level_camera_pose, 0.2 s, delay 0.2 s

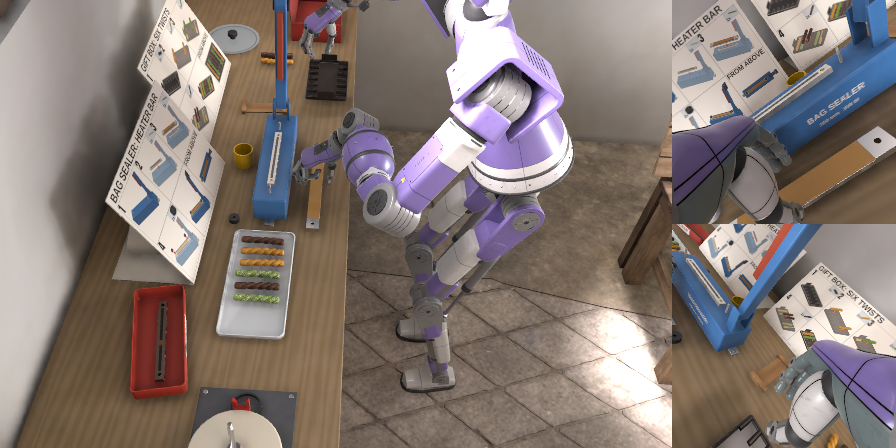R -9 1109 1698, 0 100 0, -92 0 -38, 34, tips 16 22 124, 24 71 125, 6 71 125, -10 40 66. L -10 1222 1282, 0 100 0, 100 0 -4, 46, tips 15 -16 124, 24 -77 125, 7 -77 125, -10 -40 66. Base. Camera 2032, 3 74 68, 100 -4 0
R498777675500600500408500462034t500500500i500500500m500500500r500500500 L498806570500600500600500496046t500500500i500500500m500500500r500500500 B500500500

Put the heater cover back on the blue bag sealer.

Rt500499500i500499500 L497814570500600500600500496045
